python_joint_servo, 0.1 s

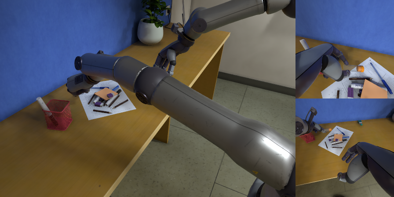R joints -31 49 78 -16 36 56, 585 93 180, -27 46 -84, 94 -5 -34, 45, tips 16 21 136, 25 82 138, 6 82 138, -15 83 134. L joints 11 67 33 140 -33 -103, 821 333 80, 46 -31 -83, -50 -86 5, 0, tips 16 -35 136, 24 -68 138, 5 -32 79, -11 -28 71. Camera -34 653 611, 66 -52 -54, -61 -80 3
right.servo_j([-0.546, 0.857, 1.364, -0.285, 0.626, 0.975])
right.gripper.move(0.045)
right.move_thumb(0.016, 0.021, 0.136)
right.move_index(0.025, 0.082, 0.138)
right.move_middle(0.006, 0.082, 0.138)
right.move_ring(-0.015, 0.083, 0.134)
left.servo_j([0.201, 1.169, 0.583, 2.444, -0.570, -1.789])
left.gripper.move(0.000)
left.move_thumb(0.016, -0.035, 0.136)
left.move_index(0.024, -0.068, 0.138)
left.move_middle(0.005, -0.032, 0.079)
left.move_ring(-0.011, -0.028, 0.071)

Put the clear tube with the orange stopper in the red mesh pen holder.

right.move_thumb(0.016, 0.020, 0.137)
right.move_middle(0.005, 0.082, 0.138)
left.servo_j([0.193, 1.134, 0.585, 2.404, -0.597, -1.923])
left.move_thumb(0.018, -0.046, 0.134)
left.move_index(0.023, -0.056, 0.134)
